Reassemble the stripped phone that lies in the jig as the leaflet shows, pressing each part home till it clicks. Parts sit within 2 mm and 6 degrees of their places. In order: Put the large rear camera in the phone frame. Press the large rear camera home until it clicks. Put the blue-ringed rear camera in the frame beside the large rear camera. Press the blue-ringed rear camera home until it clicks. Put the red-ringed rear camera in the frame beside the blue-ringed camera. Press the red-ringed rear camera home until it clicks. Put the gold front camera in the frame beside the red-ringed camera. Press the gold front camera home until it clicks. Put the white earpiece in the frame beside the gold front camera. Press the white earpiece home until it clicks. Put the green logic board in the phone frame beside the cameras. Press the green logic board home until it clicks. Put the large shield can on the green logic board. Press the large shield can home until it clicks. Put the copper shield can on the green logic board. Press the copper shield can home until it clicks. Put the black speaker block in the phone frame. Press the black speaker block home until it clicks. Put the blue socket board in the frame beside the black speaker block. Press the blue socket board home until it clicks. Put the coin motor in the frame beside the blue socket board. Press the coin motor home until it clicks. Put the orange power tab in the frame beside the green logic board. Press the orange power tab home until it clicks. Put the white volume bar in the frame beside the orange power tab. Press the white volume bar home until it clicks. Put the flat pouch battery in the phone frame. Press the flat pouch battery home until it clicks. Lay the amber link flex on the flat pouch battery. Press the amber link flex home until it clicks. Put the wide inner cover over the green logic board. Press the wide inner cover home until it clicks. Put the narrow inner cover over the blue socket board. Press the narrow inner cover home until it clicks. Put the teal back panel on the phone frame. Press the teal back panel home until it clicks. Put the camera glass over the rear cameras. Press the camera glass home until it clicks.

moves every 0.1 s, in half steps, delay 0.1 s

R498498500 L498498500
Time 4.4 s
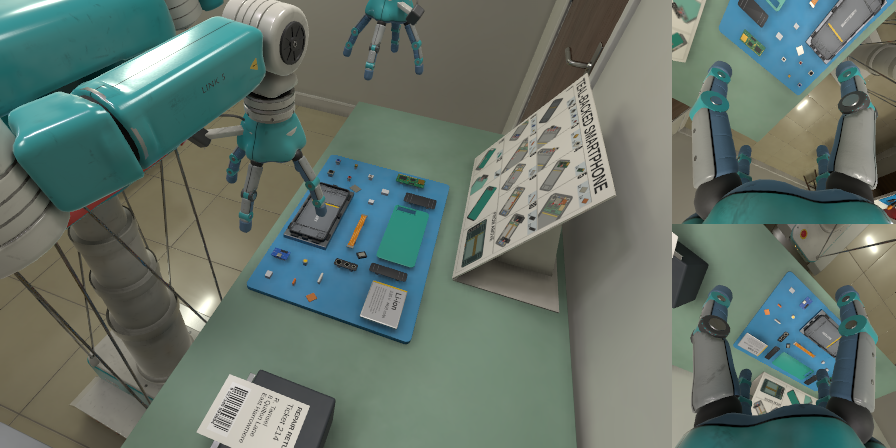C545 R483594356500600500543500590126t500427623i572500623m500572623r428500623e439549300 L526579438499600500457499410126t500573623i573500623m500427623r427500623e486537498

B501500494
B504500480
B507500461
R499498496 L501498496 B510499448
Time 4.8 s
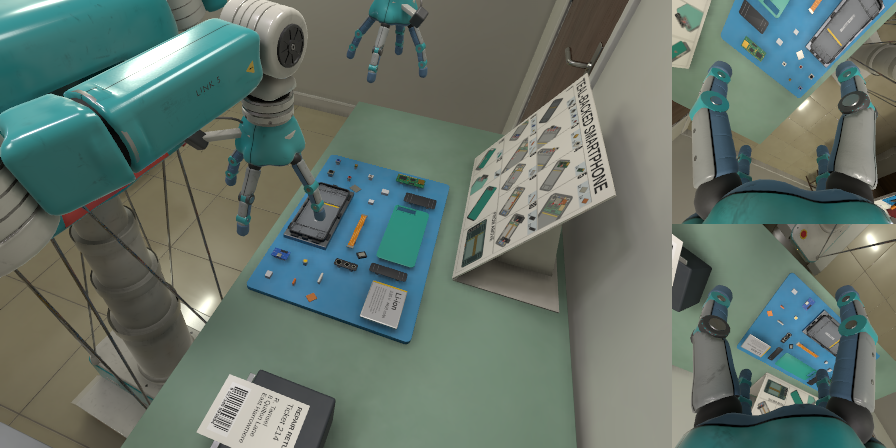C545 R482593351500600500548500588126t500427623i572500623m500572623r428500623e435549297 L530579431499600500453499412126t500573623i573500623m500427623r427500623e493537492

B510497445
L501498498 B509496452
B507494470
B503492492
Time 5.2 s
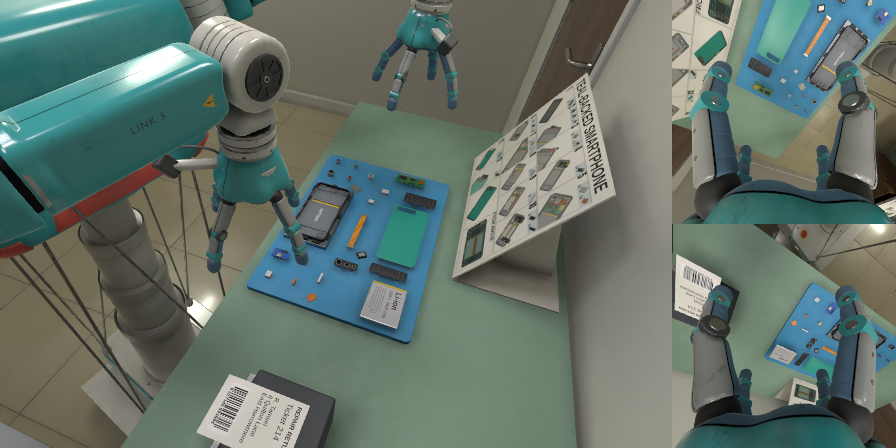C545 R479594336500600500560500580126t500427623i572500623m500572623r428500623e424549290 L538579408499600500440500420126t500573623i573500623m500427623r427500623e511537475

R498496507 L496496507
hold
hold
hold
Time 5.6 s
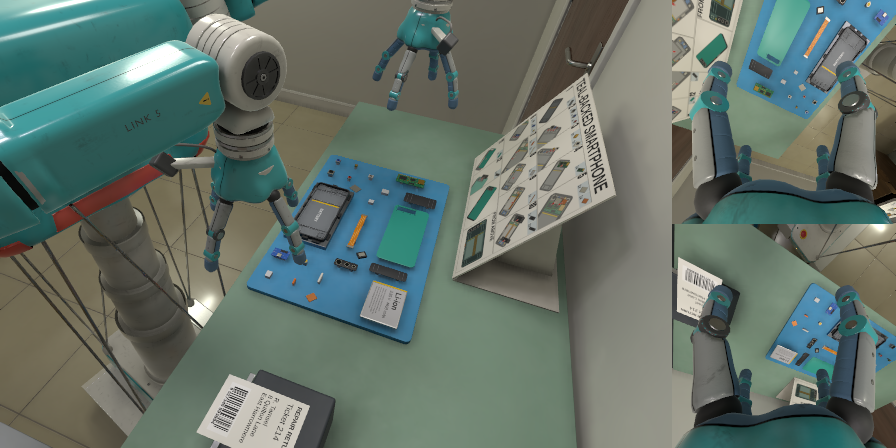C545 R479593337500600500560500580126t500427623i572500623m500572623r428500623e425549291 L537579410499600500440499420126t500573623i573500623m500427623r427500623e510537476

hold
R499496502
hold
hold
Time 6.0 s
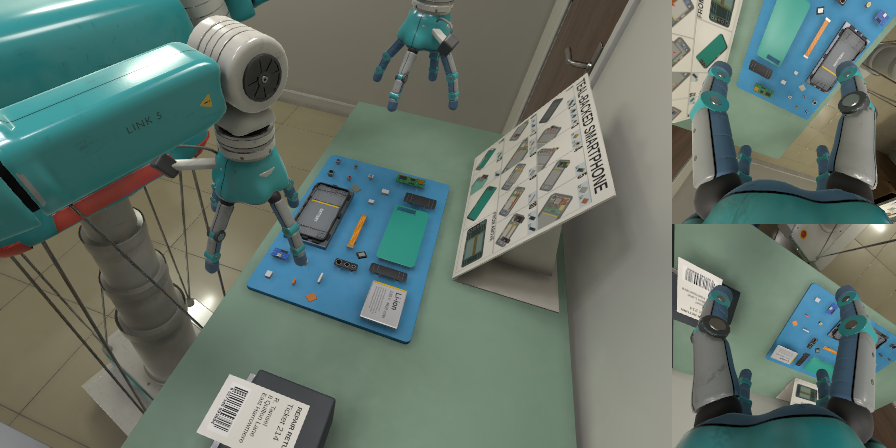C545 R479593337500600500560500580126t500427623i572500623m500572623r428500623e425549291 L537579410499600500440499420126t500573623i573500623m500427623r427500623e509537476

hold
Li501500499r499500499 B500500500
Li507500497r493500497
Li514500493r486500493
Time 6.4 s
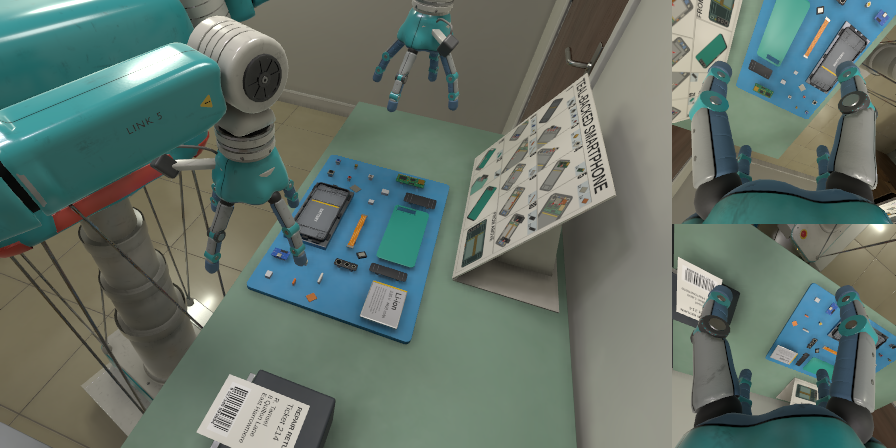C545 R479593338500600500560500580126t500427623i572500623m500572623r428500623e424549292 L537579410499600500440499420126t500573623i574500622m500427623r426500622e509537476

Li516500491r484500491
Li516500489r484500489
hold
Li507500494r493500494
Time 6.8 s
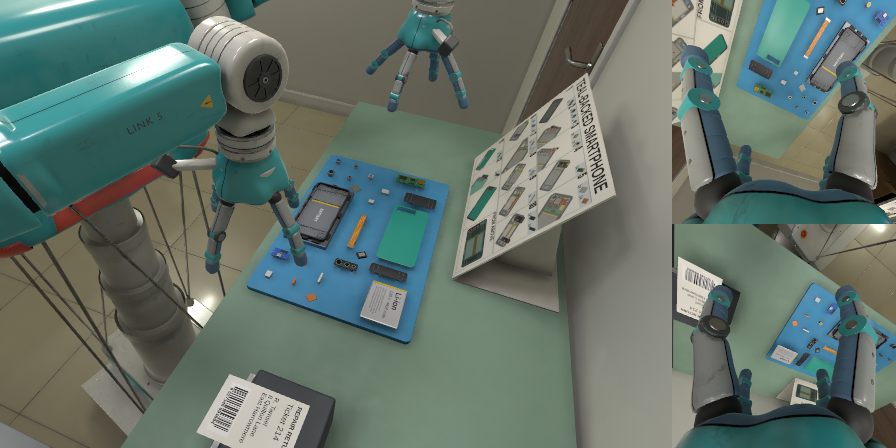C545 R479593337500600500560500580126t500427623i572500623m500572623r428500623e425549291 L537579410499600500440499420126t500573623i594500611m500427623r406500611e509537476

hold
hold
R496498499 L497500503500498500500t500492500m500509500
R491498498 L493504506500496500500t500488500m500512500
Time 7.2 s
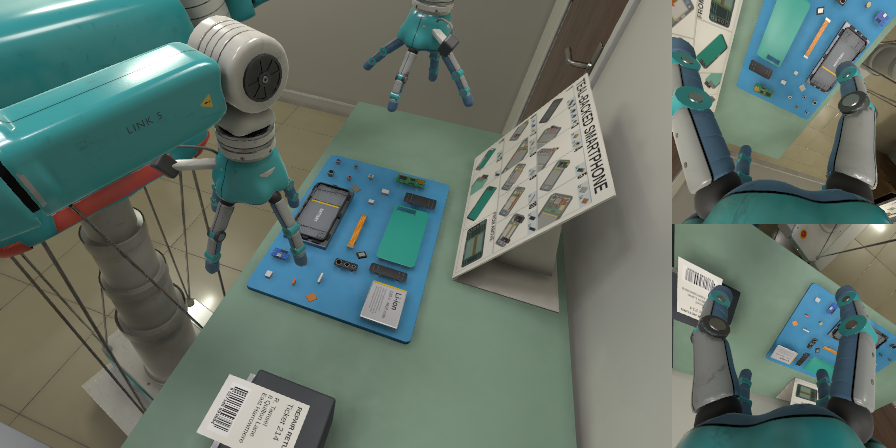C545 R479594337500600500560500580126t500427623i572500623m500572623r428500623e425549291 L537579410499600500441499419126t500570623i596500609m500430624r404500609e509537476

R486496493 L488512509500494500500t500489500m500511500
R481496488 L485520512500494500500t500492499m500510499
R476498486 L479526516500494500500t500494500m500511500
R471498483 L476530519500494500500t500495500m500511500
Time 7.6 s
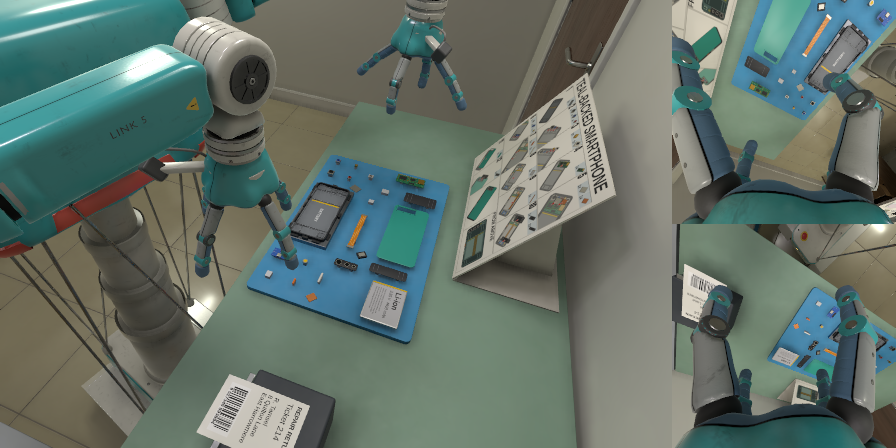C545 R475594334500600500560500580126t500427623i572500623m500572623r428500623e422549287 L534585412499600500445500417097t500557623i596500608m500446623r404500608e508538480

R466496482 L473536523500494500500t500494500m500512500
R464496478 L469540524500496500500t500493500m500512498
R461498477 L467544525500496500500t500492500m500512494
R458498473 L466548527500494498500t500492500m500512490
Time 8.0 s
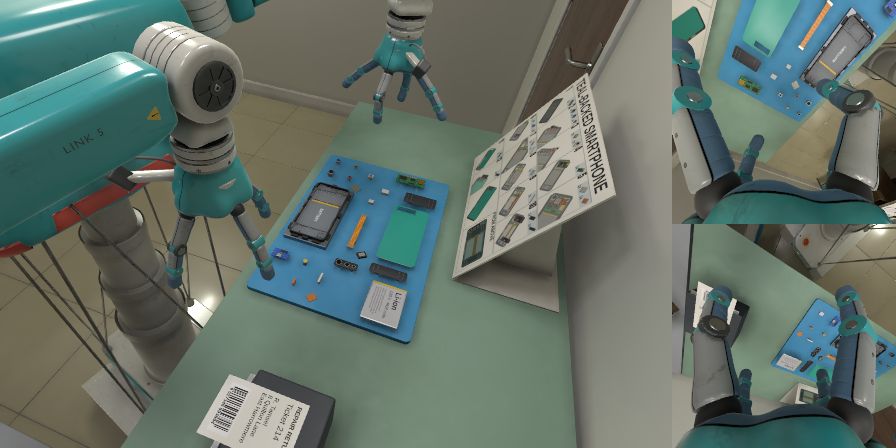C545 R468594330500600500560500580126t500427623i572500623m500572623r428500623e417550281 L528593417499600500448500415076t500549623i596500608m500459621r404500608e505540486

R458498473 L464552530500494500500t500492499m500512490
R456498474 L464554528500494500500t500493497m500511494
R456498472 L464556528500494500500t500491493m500511497
R456496472 L464556530500496500500t500489491m500510499
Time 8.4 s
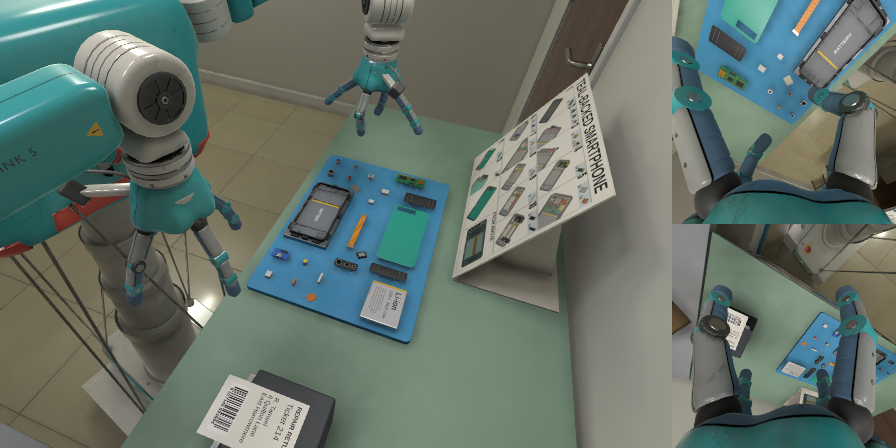C545 R459594324500600500560500580126t500427623i572500623m500572623r428500623e409551273 L521605423500600500452500412052t500539620i596500608m500473612r404500608e501541492

R456496474 L464556530500496500500t500488491m500511499
R459496475 L464556528500494500500t500491495m500505500
R461498475 L466556527500494500500t500493498m500505500
R463498476 L469554524498494500500t500495499m500503500
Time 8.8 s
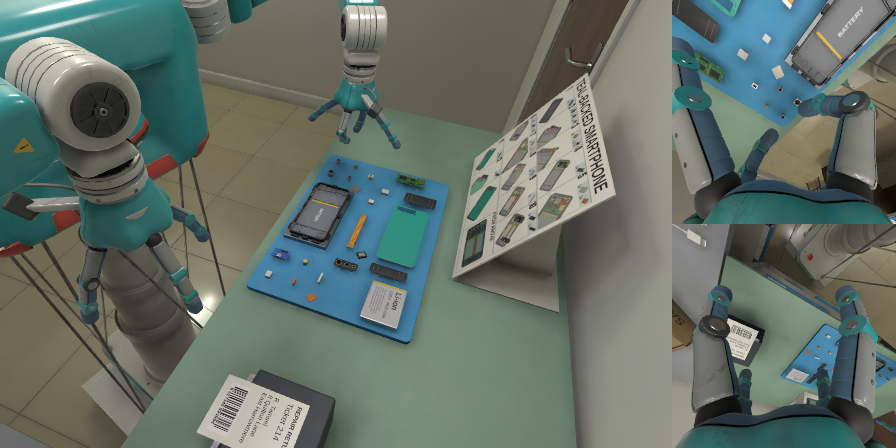C545 R450593318500600500560500580126t500427623i572500623m500572623r428500623e400551267 L513618429500600500455500411030t500526612i596500608m500482611r404500608e498543497

R466498480e464496480 L472554521t500495500
R471498483e467492484 L474550521500496500500t500493500
R476498486e474496488 L478546518500494500500
R480496487 L481542515500494498500t500495500
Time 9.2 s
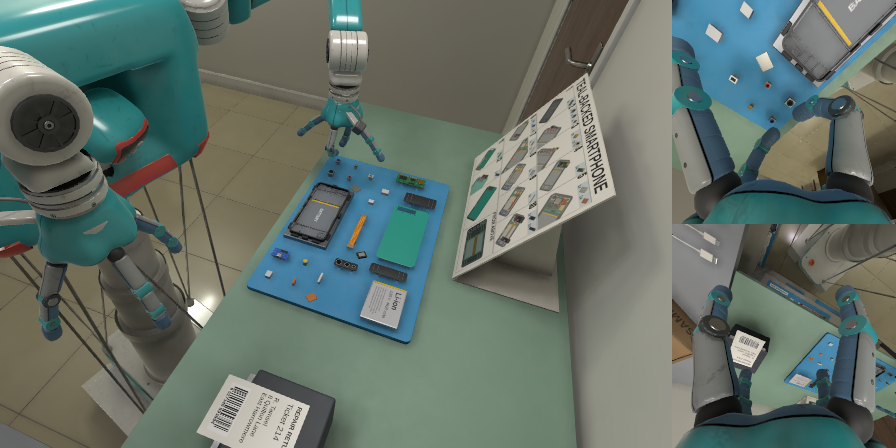C545 R444594314500600500560500580126t500427623i572500623m500572623r428500623e393550264 L508630433499600500459500409021t500519612i596500608m500485611r404500608e497545499

R485496491 L486538510500494498500t500499499m500503499
R491498496 L491534506500494500500t500495496i498500502m500509495r502500502
R496498499 L497528505500494500500t500498499i500500501m500503499r500500501
L499522502500496500500t500499501m500497501
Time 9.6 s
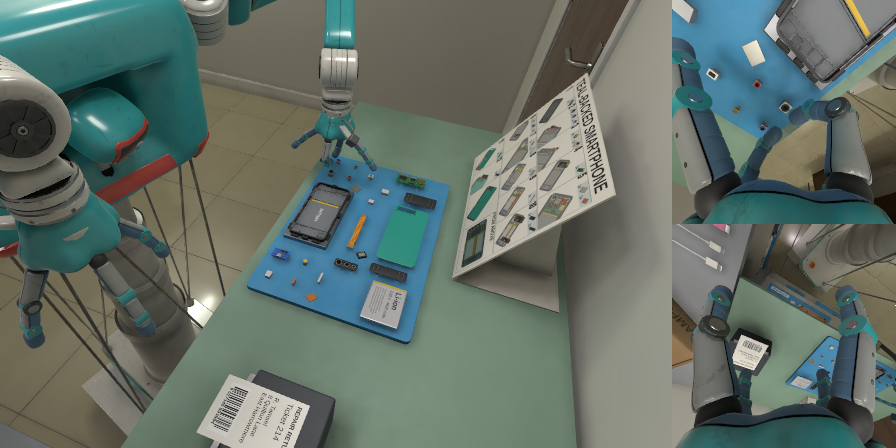C545 R442593312500600500560500580126t500427623i572500623m500572623r428500623e391550263 L506638435500600500463500407012t500515610i596500609m500490609r404500609e498548498

R498498500 L498514500500496500500
L498508500500494500500i500500499r500500499
Li502500498r498500498
hold
